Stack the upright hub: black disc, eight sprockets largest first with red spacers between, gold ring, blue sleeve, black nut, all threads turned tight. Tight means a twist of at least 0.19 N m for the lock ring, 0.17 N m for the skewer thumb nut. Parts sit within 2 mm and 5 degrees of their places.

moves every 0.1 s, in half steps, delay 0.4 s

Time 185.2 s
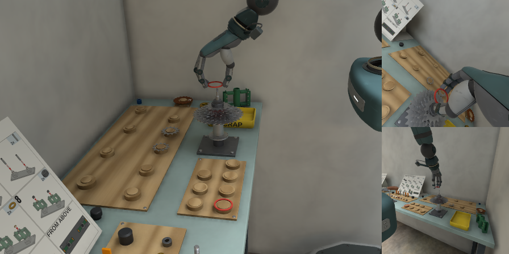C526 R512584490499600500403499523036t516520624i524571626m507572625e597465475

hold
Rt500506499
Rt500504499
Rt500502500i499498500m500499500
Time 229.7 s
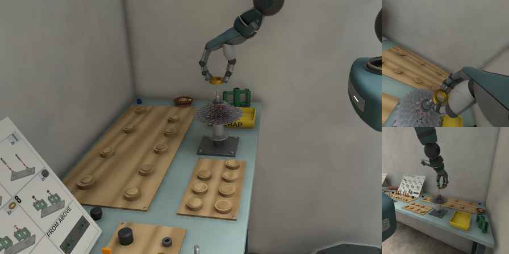C526 R513584497489599491411494545033t515523624i524571625m507571625e598465476

hold
Rt500505499
hold
hold
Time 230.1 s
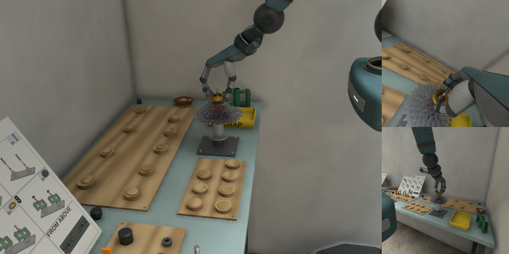C526 R513594494489599490410495544034t515522624i524571626m507571625e589468478

R503500501501500502500
hold
R500502500
hold
R499502498
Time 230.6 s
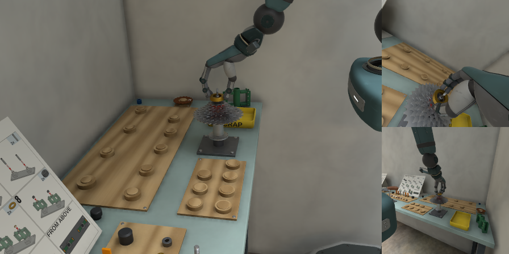C526 R513593494489599490410495544034t515522624i524571626m507571625e589467478

R502502499
hold
R501502502
hold
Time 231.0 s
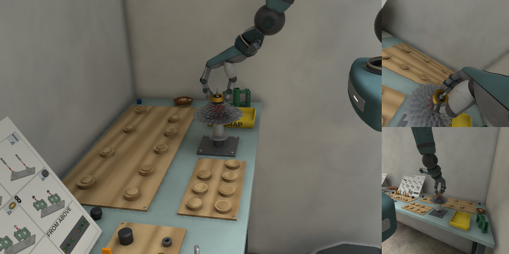C526 R513594494488599490410494544034t515522624i524571626m507571625e589468478

hold
R498502501
hold
R500502500
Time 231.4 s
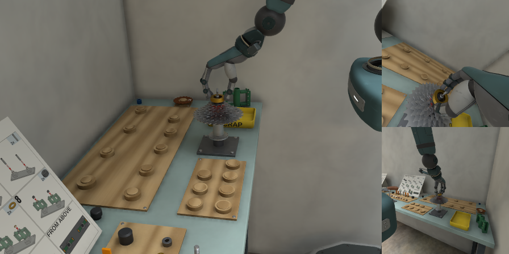C526 R513594494488599490410494544034t515522624i524571626m507571625e588468478

hold
R502502499
hold
hold
hold
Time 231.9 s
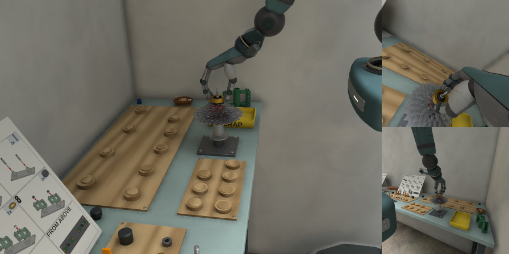C526 R513595494488599490410494544034t515522624i524571626m507571625e588468478

R500500500t500503500i500499500m500498500
Rt500499500i500499500m500499500
Rt500498500i500502500m500502500
Rt500496500i500504500m500504500
Rt500490500i500512500m500511500
Rt500492500i500510500
Rt500495500i500506500m500506500
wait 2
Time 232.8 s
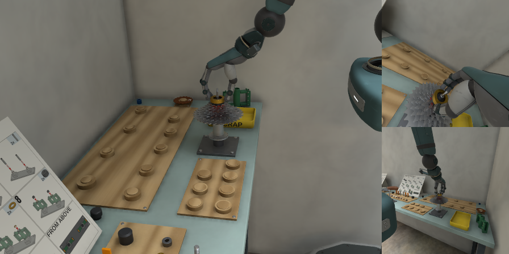C526 R513595494488599490410494544038t515520624i524572626m507573626e588468479

hold
R494500500506488494500
R485502500520470483500
R475504493522464483500
R468502478512474490500
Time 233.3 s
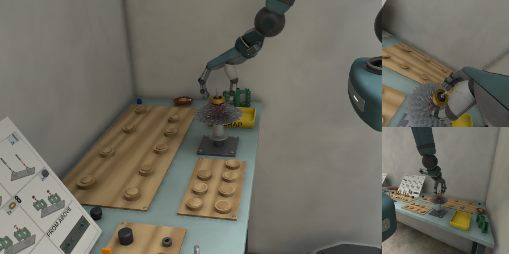C526 R513595494488599490410494544054t515512624i524582626m507582626e588468479

R461500476503488497500
R455500489500496500500
R452500507t501507500
R457500524501504502500t498511500
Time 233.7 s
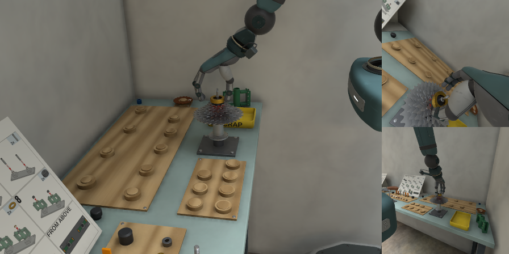C526 R510596494499600500403499525056t515511624i524581626m507582626e586469478

R471498534501506502500t493514500
R492500540501508502500t489513500
R513502536500508500500t486507500
R532502523500508500500t489501500
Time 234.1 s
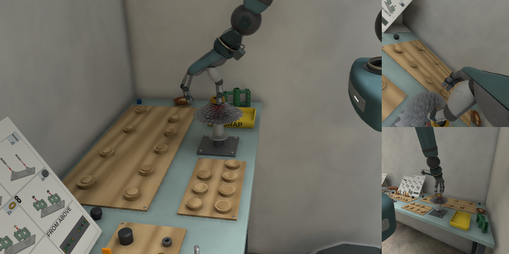C526 R502596492500600500402500522062t523504624i524581626m507582626e581471478

R541500510t492497500
R545500497t494492500
R540502479500498500500t498489500
R527502466500494500500t502487501
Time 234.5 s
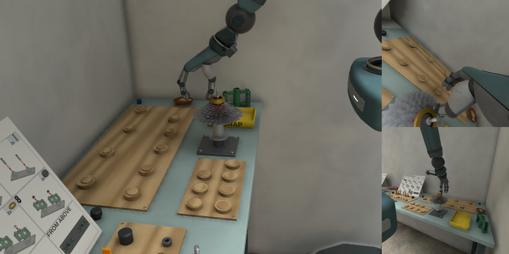C526 R501596500500600500404500528045t516521624i524581626m507582626e579472481

R507502460500492500500t505489501
R486500460500492500500t508493501
R470500472500492500500t510498501
R460500485t511503501
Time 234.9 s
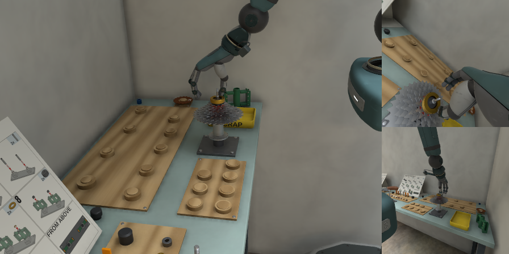C526 R509596499499600500404499528049t505518623i524581626m507582626e584470480

R455500503t510508501
R457500522499504503500t505512500
R469500535499508503500t499515500
R490500541500508500500t493514500
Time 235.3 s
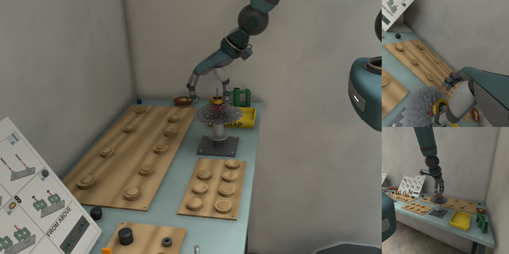C526 R506596492500600501402500522065t512501624i524581626m507582626e583470478

R512500538500508500500t489512500
R532502528501506502500t488504500
R543502510501504502500t490498500
R546502494t490493501
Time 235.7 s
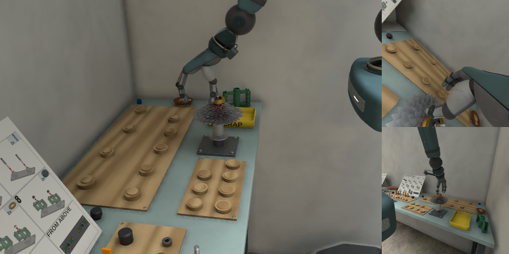C526 R499596497500600500403500526052t528515624i524581626m507582626e579472480

R542502479499498498500t493486502
R531502465499494498500t498482502
R510504457500490500500t503482502
R487504458500490500500t507488501
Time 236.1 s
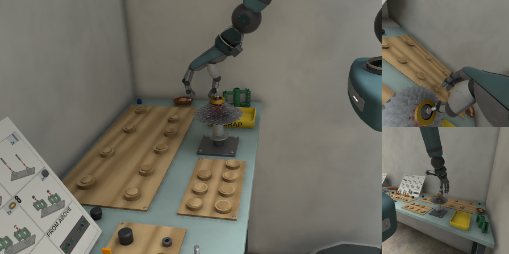C526 R505596501499600500405499530039t514528622i524581626m507582626e581471481

R470502472500492500500t510495501
R459500488t510500501
R456498505t510506501
R458500521499504503500t505511501
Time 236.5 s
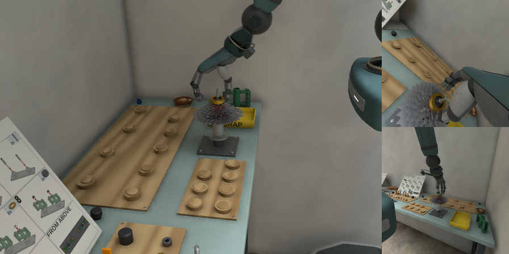C526 R509596494499600501403499524059t505508624i524581626m507582626e585469479

R471500534499508503500t499515500
R490500541500508500500t493517500
R510500539501508502500t488516500
R530502528500506500500t482508500
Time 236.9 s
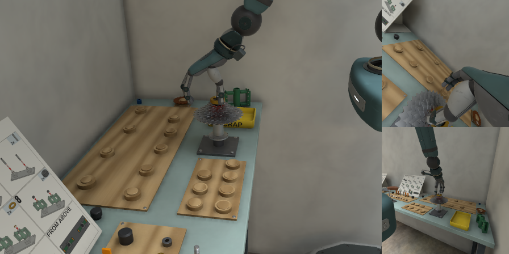C526 R502596493500600501402500522069t523498624i524581626m507582626e581471478

R543502510t487500500
R546502492502500499500t489494501
R541502477500496500500t493488502
R529502464500494500500t498484502
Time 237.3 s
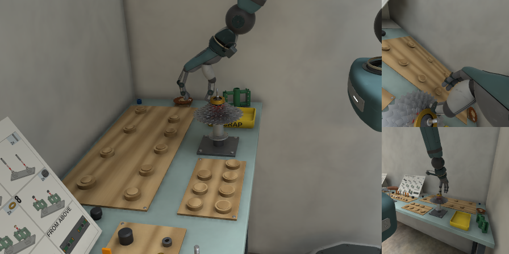C526 R502596501499600500404499530043t522523623i524581626m507582626e580472481

R510502457500492500500t502483502
R489504459500490500500t510488501
R470502472500492500500t510495501
R459500488t512501501
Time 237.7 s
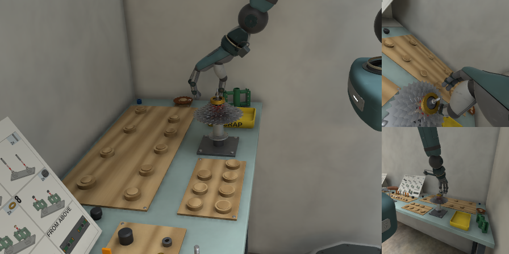C526 R509596499499600501404499528044t504523623i524581626m507582626e583470480

R455500503t510507501
R457500522501504502500t505512501
R471500534501506502500t499515500
R490500541501508502500t496515500
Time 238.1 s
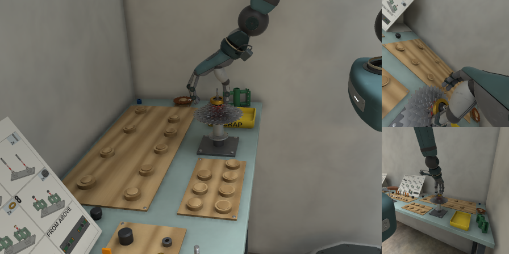C526 R506596492500600501402500522066t511501624i524581626m507582626e583470478

R512502538500508500500t490511500
R531502526500508500500t489503500
R543502510t489498501
R546502494t487492501
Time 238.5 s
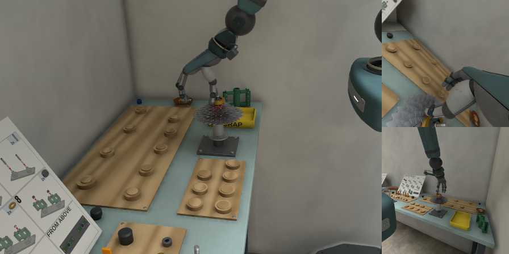C526 R499596496499600500403499525056t530511624i524581626m507582626e579472480

R545502478500498500500t489485501
R540504460500494500500t494480502
R528504462499492498500t500480501
R512502477t504486501
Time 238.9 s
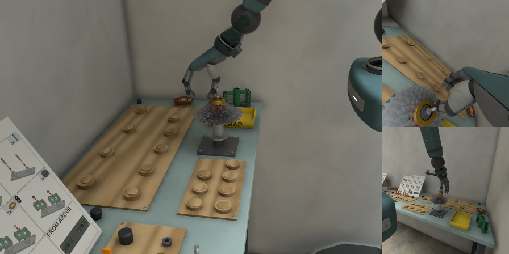C526 R504596501499600500405499530038t517529622i524581626m507582626e581471481

Rt507498501
R501500502t507504501
hold
R501500497504496501500t503505500i500496500m500496500
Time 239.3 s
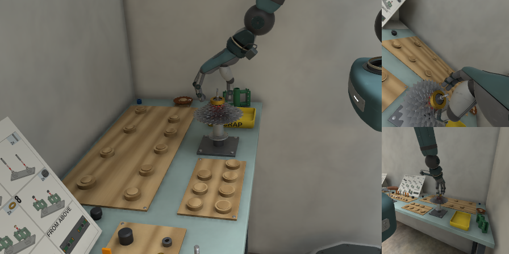C526 R511596495499600501403499526057t507510624i524581626m507582626e585469479

R503500495510486499500t501505500
R503500495516476497500
R504500492522468495500t501503500
R506502492522468497500t501508499i499495499m500495499
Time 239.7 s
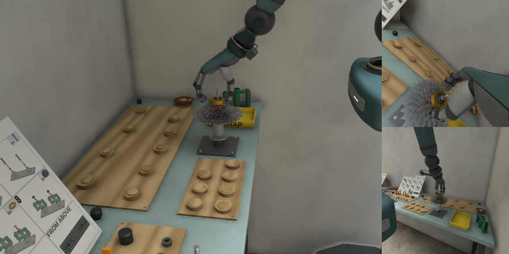C526 R511596495499600501403499526056t514511625i524581626m507582626e585469479

R506502492518474498500t500501500i500498500m500498500
R503500495512484498500i500501500m500500499
R501500497506492498500m500502500
R499500498t500499500
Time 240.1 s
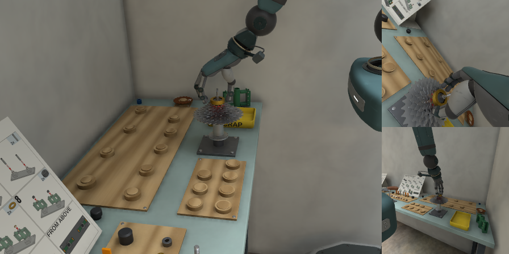C526 R512596494500599514400499507047t515515625i524578626m507578626e586469478

hold
hold
Rt500505500i500494500m500495500
hold
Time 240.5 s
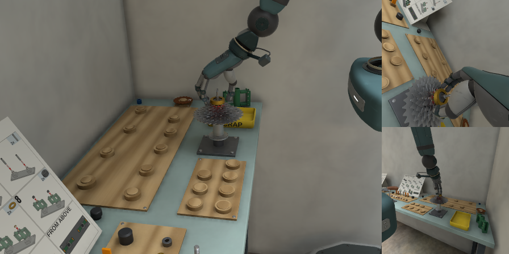C526 R513597494499598521400500496046t515516625i524577626m507577625e586469477

Rt500505500i500494500m500495500
Rt500505500i500494500m500495500
Rt500502500i500498500m500499500
Rt501513497i499494498m500495498
Rt502524493i498490497m499490496
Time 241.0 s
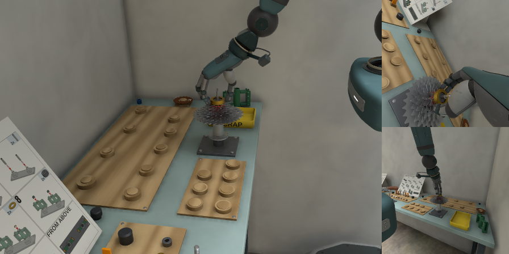C526 R513597493499598521400500496038t515520624i524573626m507573625e586469477

Rt502526492i498488497m499489496
R499498503492512500500t501522494
R498498507475534501500t501518496i499490498m500491498
R499498509466550504500t502520495m500490497
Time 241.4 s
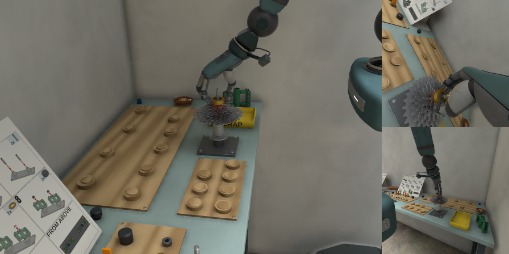C526 R513597493499598521400500496033t515522624i524570625m507571625e586469477

R501498510464554507500t503521494
R502500512466552511500t505520495
R504500511466552513500t506518495i499493498m499490497
R505500511472542511500t508517496m499491497
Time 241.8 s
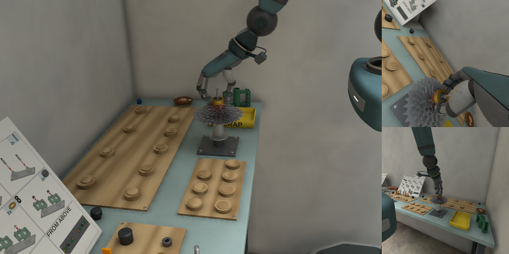C526 R513597493501600509401500512032t513523624i524568625m506571625e586469478

R504500507485522507500t509516497i499494499m499492498
hold
Rt506517496i498493498
hold
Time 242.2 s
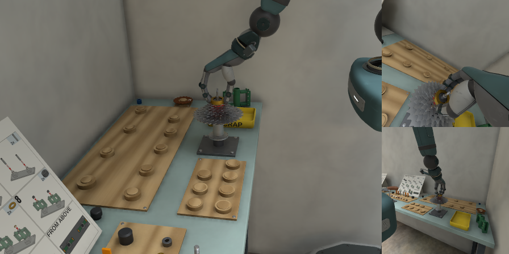C526 R513596494492599485412500547031t510523624i524568625m507571625e586469479

Rt506516497
hold
Rt504512498i499494499m500494499
Rt501504500i500498500m500498500
Rt500499500i500501500m500501500
Rt500497500i500503500m500503500
Rt500495500i500505500m500505500
Rt501494499i499508499m500507500
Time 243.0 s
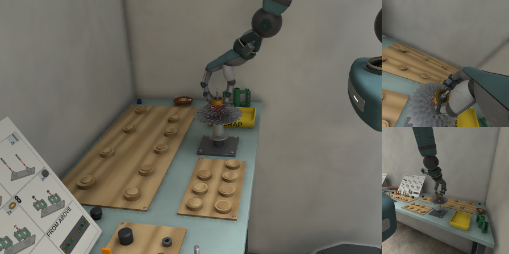C526 R513596494489598483415500552032t514523624i524569625m506571625e586469479

R501500502500500500500t501496500i499506500m500504501
Ri500503500
R498500501502496499500t501500500
R497500497513478494500i500499500
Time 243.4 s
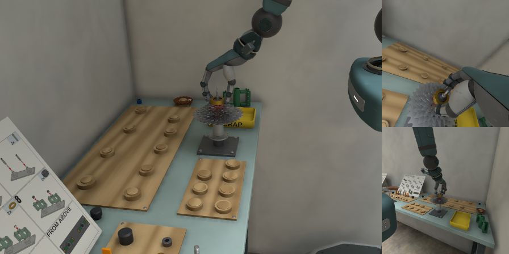C526 R513596494489598483415500552038t513520625i524572626m506574625e586469479

R496500495526460488500
R496498493534450487500
R498498492534446489500
R500500492536446493500
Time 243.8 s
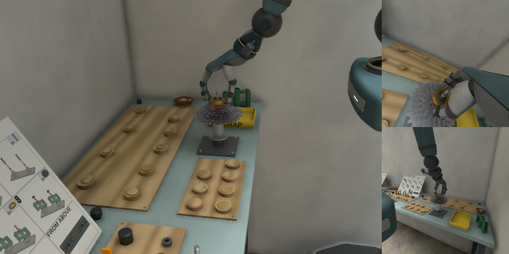C526 R513596494490598483414500552047t514516624i524578626m506578626e586469479

R500502492534450496500
R500502494520470498500
R501500496508488500500
hold
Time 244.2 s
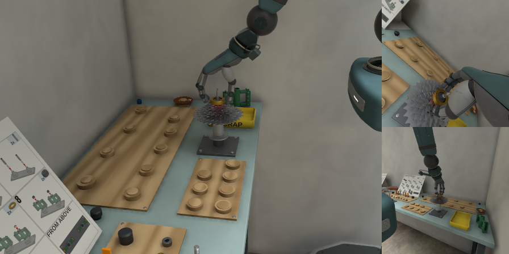C526 R513596494500600504402500520046t515516624i524577626m506578626e586469478

hold
R500500500t500505500i500495500m500494500
hold
Ri500495500m500494500
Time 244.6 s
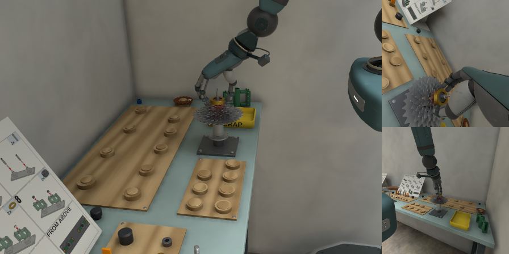C526 R513597494499598520400500496046t515516624i524577626m506578626e586469477

Rt500504500i500495500m500494500
Rt500504500i500495500
Ri500498500m500497499
Rt501513497i499495498m500493497
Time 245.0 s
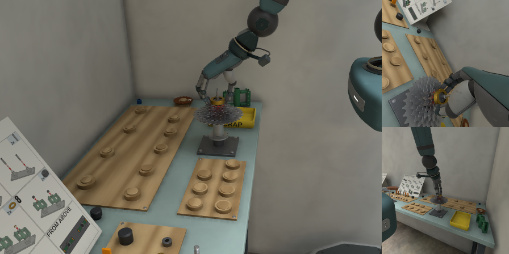C526 R513597493499598521400500496038t515520624i524573626m506573626e586469477

Rt502522494i499491497m500489495
R500500500496504501500t502521495m500490496
R499498504484522501500t502517496m500490497
R500498506471542503500i499492499
R500498508464552505500t503519495i499491498m500489496
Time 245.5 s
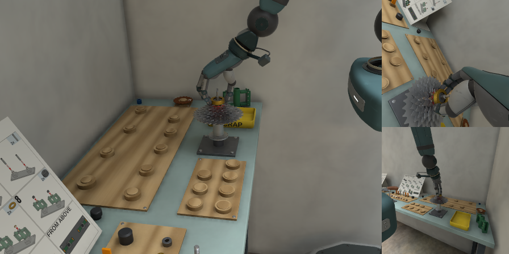C526 R513596493499598520400500496034t515521624i524570625m506570626e586469477

R501498510465554509500t506520495i498491498m499488496
R504500511466554513500t509520495
R505500511469550514500t512518496i498493498m499489497
R504500507480532508500
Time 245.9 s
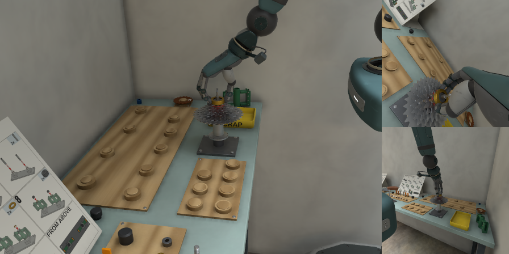C526 R513597493501600510401500512032t512522624i524569625m506570625e586469478

Rt516517497m499490497
Rt512517497i498494499
hold
Rt505513498i499496499m499492498
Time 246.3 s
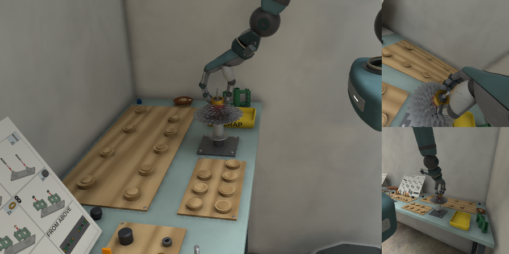C526 R513596494491599486412499548031t506523623i524568625m507570625e586469479

Rt501504499i500498499m500497499
Rt499499500i500501500m500501500
Rt500497500i500503500m500503500
Rt500495500i500505500m500505500
R501502504t501494500i500508500m500506500
Rt501496500i500507500m500504500
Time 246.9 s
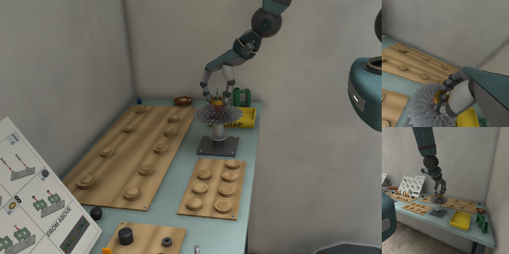C526 R513596494489598483414500552032t514522624i524568625m507571626e586469479

Rt501499500i500504500
R500500500502498499500
R499500498513480494500
R496498495527460487500
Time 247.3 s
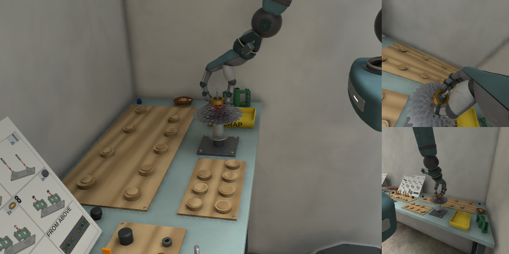C526 R513597494489598483415500552042t514517624i524573625m507576626e586469479

R496498493534448487500
R498500492534446489500
R500502492536448493500
R500500492534450496500
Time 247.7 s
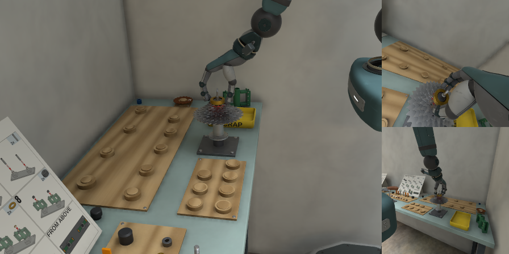C526 R513597494492599486412500547046t515516624i524577625m507578626e586469479

R500500494522468497500
hold
hold
hold
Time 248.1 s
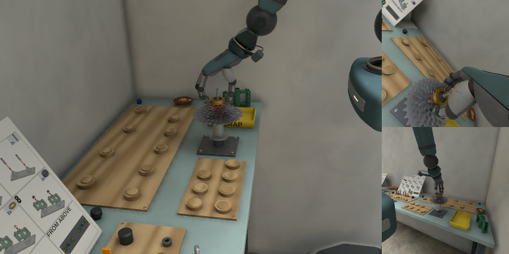C526 R513597494501599511401500511046t515516624i524577625m507578626e586469478

Rt500506500i500490500m500494500
hold
Ri500495500m500494500
Rt500501500i500497500m500494500
Rt501510498i499495499m499495498
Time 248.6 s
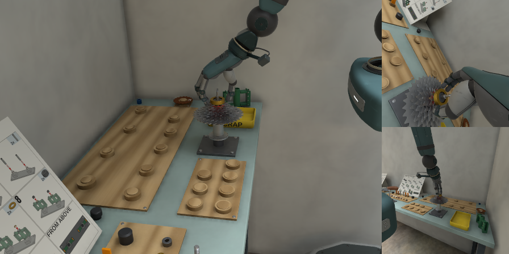C526 R513597494500598520400500497046t515516624i524577625m507578626e586469477

Rt502521495i498490498m499491497
Rt503529491i498486496m499488495
Rt502527492i498487496
R501500502492512500500i498486496m500487495
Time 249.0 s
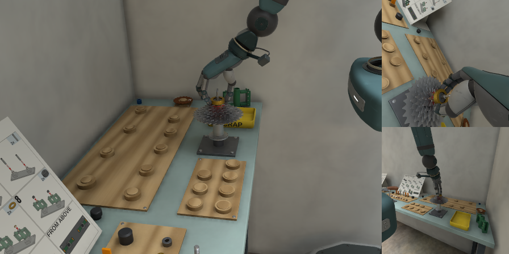C526 R513597494500598520400500497035t515520624i524570625m507571626e586469477

R499500504478532503500t502524493m500488496
R499498509468548504500t503523494i499487497m500489496
R501498510464552507500t505521495i499489498m500490497
R502500512465554509500t508519496i499491498m500491497
